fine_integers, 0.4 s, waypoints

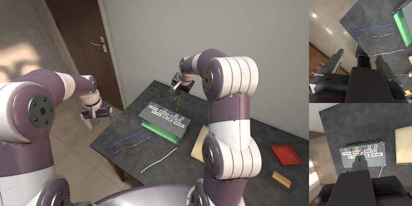R 551 -228 1113, 32 -2 -95, -63 -75 -19, 3. L 420 162 1101, 0 0 -100, 0 -100 0, 94. Base. Camera 21 -12 1635, 67 -11 -74, -16 -99 0
55079,-22767,111277,-28208,10607,-4753,307,41967,16175,110071,31409,0,-43,9400,0,0,0

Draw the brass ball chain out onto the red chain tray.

49828,-31620,111288,-28951,10898,-4700,2,41977,16139,110075,31417,0,-15,9400,0,4,1
